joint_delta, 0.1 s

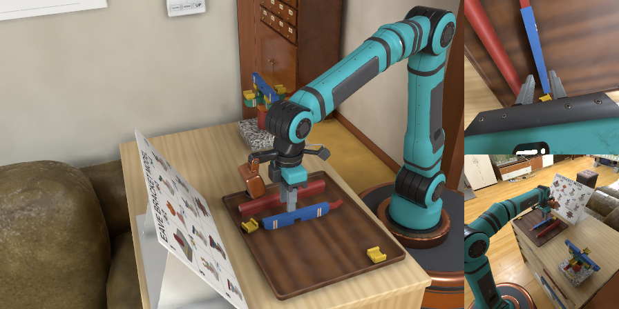R joints -21 8 94 0 77 21, 692 245 71, 0 0 -100, 0 100 0, 30. Camera 1067 1052 764, -24 -82 -53, -95 32 -6

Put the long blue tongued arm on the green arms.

R502503519504478497500
